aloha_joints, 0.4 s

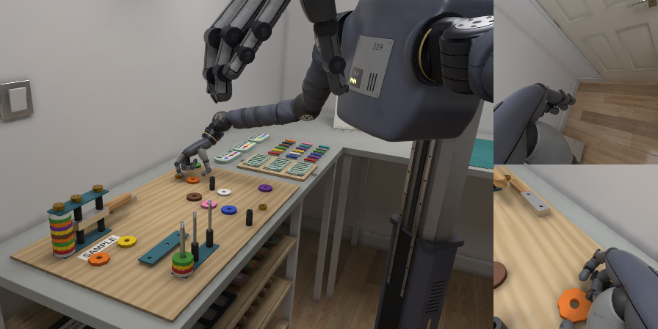R joints -14 43 25 66 91 -57 -34, 386 -550 882, 8 46 -88, 99 -17 0, 36, tips 16 12 112, 15 82 113, 6 43 74, -10 40 66, -21 39 60. L joints 70 74 -30 107 79 -98 25, 480 414 1362, 0 0 -100, -100 0 0, 96, tips 15 12 123, 21 -106 124, 4 -106 125, -13 -107 122, -28 -104 102. Torso joints 870. Camera 623 767 1423, -29 -89 -35, -96 29 4
[1.229, 1.297, -0.525, 1.871, 1.374, -1.709, 0.432, 1.00, 0.015, 0.012, 0.123, 0.021, -0.106, 0.124, 0.004, -0.106, 0.125, -0.013, -0.107, 0.122, -0.028, -0.104, 0.102, -0.247, 0.743, 0.429, 1.157, 1.588, -0.994, -0.601, 0.37, 0.016, 0.012, 0.112, 0.015, 0.082, 0.113, 0.006, 0.043, 0.074, -0.010, 0.040, 0.066, -0.021, 0.039, 0.060, 0.870]

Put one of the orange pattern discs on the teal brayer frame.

[1.230, 1.296, -0.525, 1.872, 1.374, -1.710, 0.433, 1.00, 0.015, 0.012, 0.123, 0.021, -0.106, 0.124, 0.004, -0.106, 0.125, -0.013, -0.107, 0.122, -0.028, -0.104, 0.102, -0.196, 0.718, 0.406, 1.069, 1.590, -0.988, -0.675, 0.38, 0.016, 0.012, 0.112, 0.015, 0.082, 0.114, 0.006, 0.043, 0.073, -0.010, 0.040, 0.066, -0.022, 0.039, 0.059, 0.870]
